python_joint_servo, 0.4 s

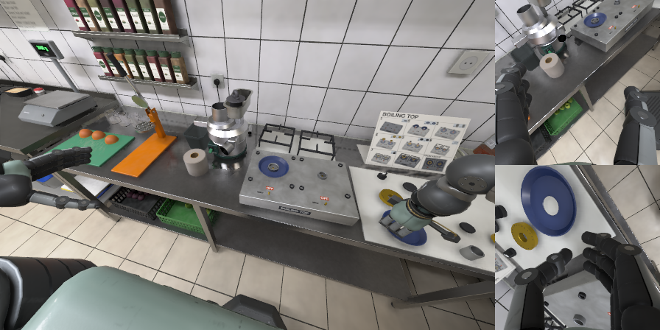R joints 111 62 -120 118 -76 -17 -1, 510 -385 949, 28 -21 -94, -76 55 -35, 13, tips 0 -16 144, 23 15 147, 0 15 146, -23 14 146. L joints 104 143 -75 129 -64 45 134, 279 477 1160, 73 -46 -51, -65 -70 -30, 126, tips 0 76 145, 23 -74 147, 0 -74 147, -23 -74 147. Torso joints 745. Base. Head 16 45. Camera 130 22 1474, 68 19 -71, 27 -96 0
right.servo_j([1.941, 1.086, -2.096, 2.057, -1.320, -0.298, -0.013])
right.gripper.move(0.013)
right.move_thumb(0.000, -0.016, 0.144)
right.move_index(0.023, 0.015, 0.147)
right.move_middle(0.000, 0.015, 0.146)
right.move_ring(-0.023, 0.014, 0.146)
left.servo_j([1.818, 2.499, -1.309, 2.246, -1.121, 0.777, 2.341])
left.gripper.move(0.126)
left.move_thumb(0.000, 0.076, 0.145)
left.move_index(0.023, -0.074, 0.147)
left.move_middle(0.000, -0.074, 0.147)
left.move_ring(-0.023, -0.074, 0.147)
torso.move(0.745)
base.move(0.000, 0.000, 0.000)
head.move(0.271, 0.786)

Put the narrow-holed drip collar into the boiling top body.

right.servo_j([1.888, 1.148, -2.149, 1.987, -1.253, -0.341, -0.030])
right.gripper.move(0.014)
right.move_thumb(0.000, -0.017, 0.144)
right.move_index(0.023, 0.014, 0.147)
right.move_ring(-0.023, 0.015, 0.146)
left.servo_j([1.818, 2.498, -1.309, 2.245, -1.121, 0.775, 2.341])
